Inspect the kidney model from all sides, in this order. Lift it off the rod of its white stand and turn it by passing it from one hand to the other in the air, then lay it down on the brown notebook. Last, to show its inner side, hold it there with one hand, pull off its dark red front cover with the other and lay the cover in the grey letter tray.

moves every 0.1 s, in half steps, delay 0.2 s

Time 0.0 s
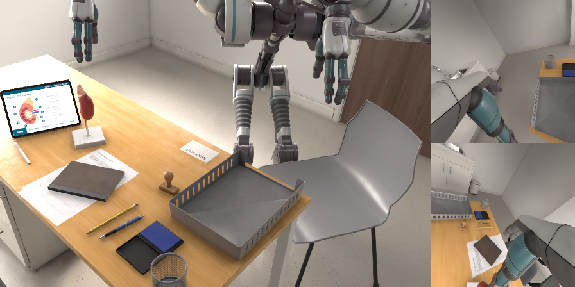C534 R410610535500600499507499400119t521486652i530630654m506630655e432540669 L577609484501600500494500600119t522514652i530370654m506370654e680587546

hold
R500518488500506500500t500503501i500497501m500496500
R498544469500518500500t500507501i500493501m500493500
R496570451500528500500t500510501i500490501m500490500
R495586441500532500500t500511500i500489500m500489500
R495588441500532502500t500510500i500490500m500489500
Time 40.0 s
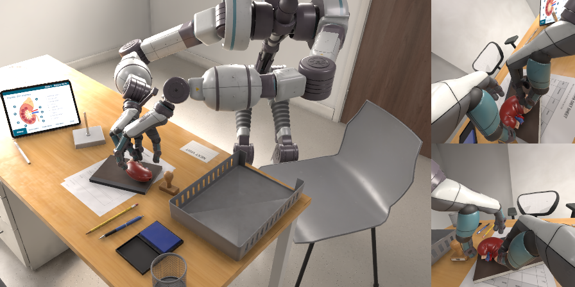C534 R442692509540573444433481428000t521545653i527561654m509554584e416672671 L448687497501597476591509540084t522495653i530390655m506390655e585628534

hold
R498510498i500503501
R498502500t500504499
R496500501
R494500501i500503500
R494504503
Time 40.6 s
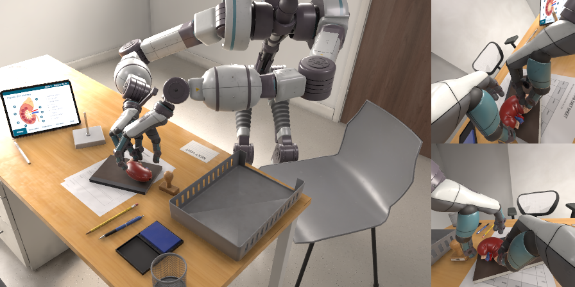C534 R442692509540573444433482428000t521545653i527562654m509554585e416672671 L448688496501597476591509540084t522495653i530390655m506390655e585628534

R496510501
R498514500
R500520498
R501524496
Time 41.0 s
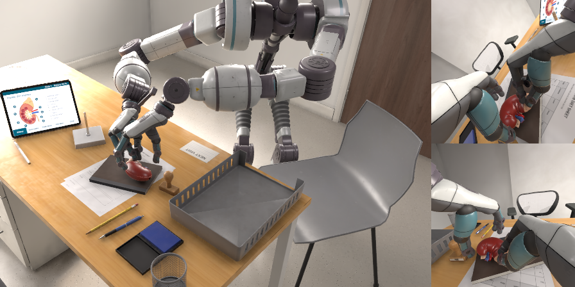C534 R442692509540573444433481428000t521545653i527560654m509554585e416672672 L448687496501597476591509540084t522495653i530390655m506390655e585628534

R501530496
R501532496i499504501
Rt500504498i499506501
hold
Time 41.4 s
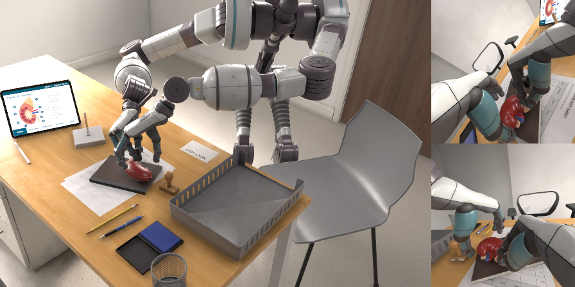C534 R442692509540572443433480429000t521545653i528560654m509554585e417673672 L448687497501597475591509540084t522495653i530390655m506390655e585628534

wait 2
R501520496t499503499 L499508496500500502500t500498500i500502500m500502500
R498510498 L499510494499500506500t500496501i500501500m500501500
R498498498t500503499 L501514494501498508500t500498500
R496490499e490482497 L502512496501498508500t500498500
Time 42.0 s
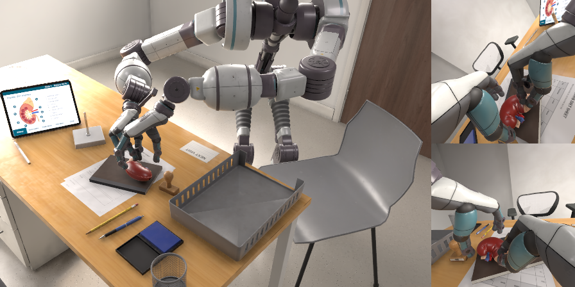C534 R442692509540572443433481429000t521544652i527560654m509554585e417673672 L448688497500597475591511540083t522494653i530391655m506391655e586629534

R494490503i500505501 L502510500499500510500t500495500i500503500m500502500
R491496505 L504510499498500512500t499500500i500499500m500500499
R494506501 L506514499500500512500i500501500
R498514498t500503499 L504514497501500510500
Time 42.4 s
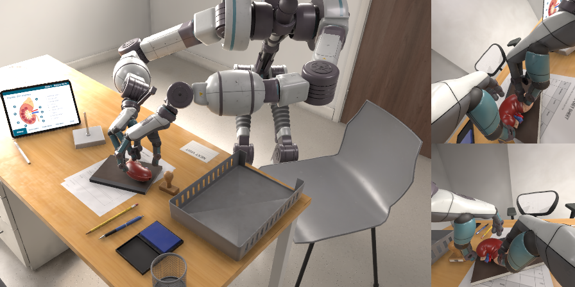C534 R440691510540573444433482428000t520545652i527561654m509554585e416670672 L448690496492597475589518541077t522489653i530392655m506392655e590633533

R502518496 L502512496499498508500t500502500
R504524497i499505501 L502510498499498508500m500500501
R505532495 L502510496499500508500
R505538493 L503512494499500506500
